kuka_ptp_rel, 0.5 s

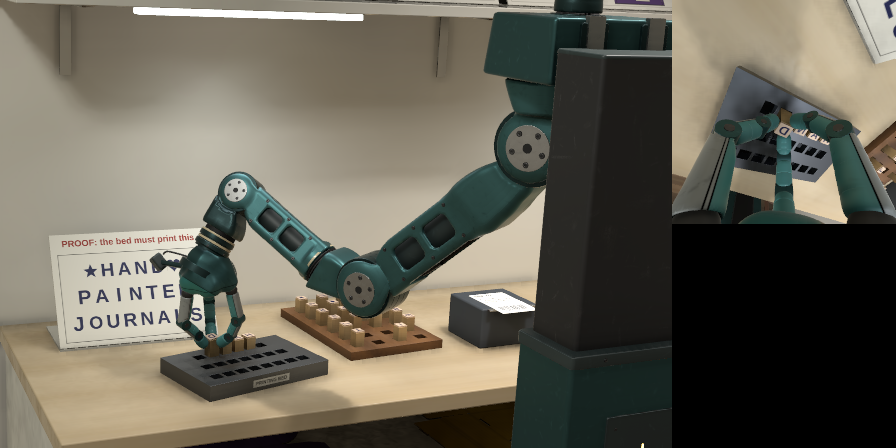R joints -34 40 80 28 -101 118, 505 312 59, 15 -12 -98, 22 -96 15, 17, tips 0 -16 152, 15 9 152, -15 9 152. Torso joints 623. Base. Camera -1148 892 649, 88 -42 -22, -42 -90 5

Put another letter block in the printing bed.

PTP_REL {A1 0.97, A2 0.50, A3 -1.68, A4 1.95, A5 0.23, A6 -0.14}
GRIP(2.4)
